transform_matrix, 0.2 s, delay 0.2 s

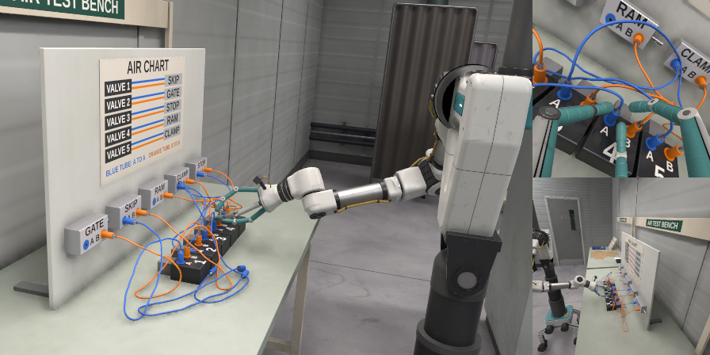R 618 -431 89, 88 1 -47, 2 -100 2, 26, tips 0 -19 199, 17 10 200, -16 10 200. Base. Camera 183 948 607, 21 -94 -26, -97 -23 7
matrix: 0.471 0.023 0.882 0.618 0.032 -0.999 0.010 -0.431 0.881 0.023 -0.472 0.089; gripper: 0.026; thumb: 0.000 -0.019 0.199; index: 0.017 0.010 0.200; middle: -0.016 0.010 0.200
base: 0.000 0.000 0.000

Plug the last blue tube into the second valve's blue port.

matrix: 0.518 0.070 0.852 0.591 0.097 -0.995 0.023 -0.410 0.850 0.071 -0.522 0.115; index: 0.017 0.010 0.199; middle: -0.017 0.010 0.200
